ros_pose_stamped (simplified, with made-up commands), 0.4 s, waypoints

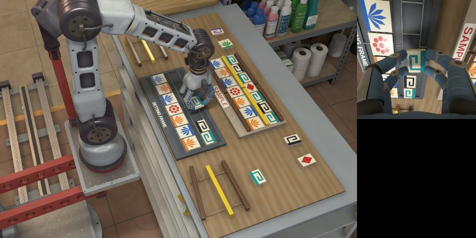R 669 -33 64, 0 0 -100, 100 9 0, 31, tips 18 -24 146, 18 23 146, -18 23 146, -18 -25 146. Base. Camera 245 -946 1165, 23 60 -77, 93 -36 0
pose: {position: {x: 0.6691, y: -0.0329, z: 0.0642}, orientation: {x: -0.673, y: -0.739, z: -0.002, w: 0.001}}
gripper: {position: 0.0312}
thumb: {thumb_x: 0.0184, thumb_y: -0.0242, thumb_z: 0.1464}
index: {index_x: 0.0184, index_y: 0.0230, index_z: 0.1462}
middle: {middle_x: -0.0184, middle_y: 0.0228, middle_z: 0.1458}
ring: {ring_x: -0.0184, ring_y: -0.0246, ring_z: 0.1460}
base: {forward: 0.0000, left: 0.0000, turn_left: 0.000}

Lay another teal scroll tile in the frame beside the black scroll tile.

pose: {position: {x: 0.6561, y: -0.0660, z: 0.0520}, orientation: {x: -0.703, y: -0.711, z: 0.002, w: -0.001}}
gripper: {position: 0.0165}
thumb: {thumb_x: 0.0184, thumb_y: -0.0152, thumb_z: 0.1440}
index: {index_x: 0.0184, index_y: 0.0104, index_z: 0.1428}
middle: {middle_x: -0.0184, middle_y: 0.0111, middle_z: 0.1426}
ring: {ring_x: -0.0184, ring_y: -0.0125, ring_z: 0.1425}
base: {forward: 0.0000, left: 0.0001, turn_left: 0.000}
